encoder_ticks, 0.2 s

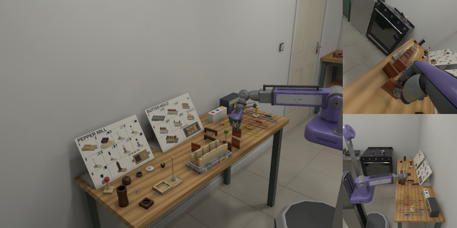R joints -17 86 59 37 -78 -81, 545 270 957, 0 0 -100, -4 100 0, 5, tips 16 38 123, 21 59 122, 4 58 123, -8 31 78, -18 32 71. Torso joints 699. Base. Camera -353 1833 1865, 63 -66 -40, -74 -67 -5
1854,3022,59,2467,1165,1128,5,16,38,123,21,59,122,4,58,123,-8,31,78,-18,32,71,699,0,0,2048

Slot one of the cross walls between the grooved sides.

1842,3077,61,2458,1130,1174,0,16,52,117,21,52,121,5,52,120,-8,31,77,-18,32,71,699,0,0,2048
